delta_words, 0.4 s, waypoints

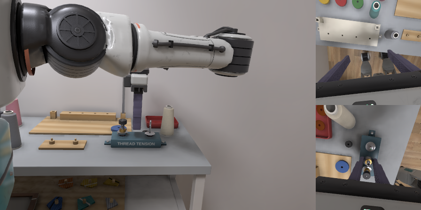R -54 246 724, 0 100 0, 12 0 -99, 32. L -520 109 557, 0 100 0, 93 0 38, 128. Base. Camera 316, 2 24 97, 100 -6 0

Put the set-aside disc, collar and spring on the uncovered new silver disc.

R right 7 up 39 tipaway 0 close 6 L right 0 B500500500
